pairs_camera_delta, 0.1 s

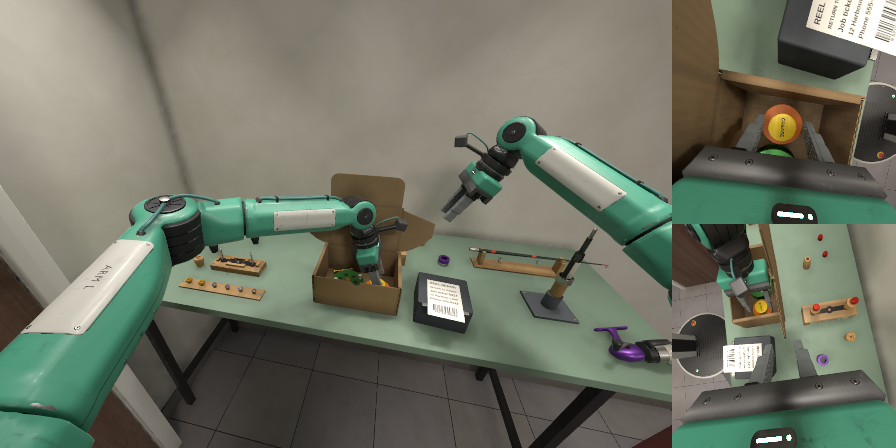R 278 -29 631, -48 70 53, 20 -51 84, 30. L 117 147 689, 33 84 43, -19 51 -84, 56. Base. Camera 531, 1 -86 -51

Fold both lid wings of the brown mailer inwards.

R: position x=+0 y=+0 z=+0 | L: position x=-2 y=-31 z=-25 rotation rx=+0.0 ry=-0.1 rz=+0.1 | base forward=+0 left=+0 turn_left=+0.0
